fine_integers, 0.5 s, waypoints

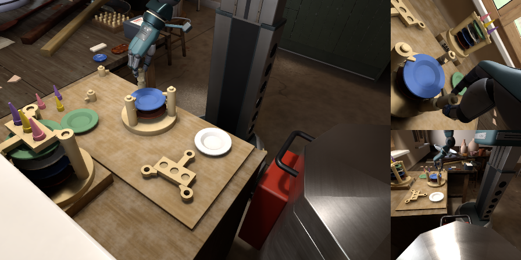R 444 -82 864, 1 -21 -98, 100 6 0, 12, tips 15 26 124, 15 64 126, 7 43 70. Camera 912 448 1294, -60 -40 -70, -60 80 5
44387,-8150,86426,20471,21685,-2228,1216,1494,2642,12432,1504,6387,12580,671,4327,6993

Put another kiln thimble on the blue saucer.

44359,-8192,85071,20948,21611,-2133,0,1468,2899,12436,1496,6085,12544,657,4331,7131
